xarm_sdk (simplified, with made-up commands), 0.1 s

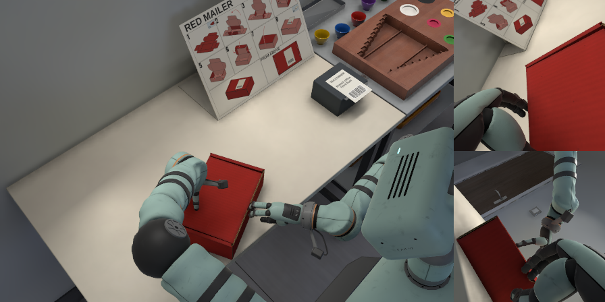R 419 -30 59, 66 20 -73, 59 46 66, 24, tips 13 21 104, 18 58 105, 3 58 105. L 574 37 74, -13 10 -99, -78 60 16, 75, tips 12 6 104, 18 -81 105, 3 -82 105. Base. Camera 55 438 1116, 42 -42 -80, -72 -70 -1
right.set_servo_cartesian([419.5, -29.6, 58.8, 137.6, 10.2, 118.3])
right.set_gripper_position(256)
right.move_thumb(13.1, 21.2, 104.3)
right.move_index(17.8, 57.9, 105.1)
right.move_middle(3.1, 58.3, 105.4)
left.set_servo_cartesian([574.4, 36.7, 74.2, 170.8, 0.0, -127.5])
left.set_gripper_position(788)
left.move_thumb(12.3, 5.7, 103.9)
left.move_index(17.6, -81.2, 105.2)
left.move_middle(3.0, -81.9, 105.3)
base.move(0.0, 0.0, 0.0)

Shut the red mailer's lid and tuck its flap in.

right.set_servo_cartesian([402.1, -43.5, 61.4, 135.1, 8.4, 118.4])
right.move_thumb(13.1, 21.4, 104.3)
right.move_index(17.8, 57.8, 105.1)
right.move_middle(3.1, 58.1, 105.4)
left.set_servo_cartesian([573.5, 40.9, 92.2, 170.7, -0.1, -123.0])
left.set_gripper_position(644)
left.move_thumb(15.1, -7.7, 105.8)
left.move_index(17.9, -81.6, 104.9)
left.move_middle(3.0, -82.1, 105.3)
base.move(0.1, -0.1, 0.0)
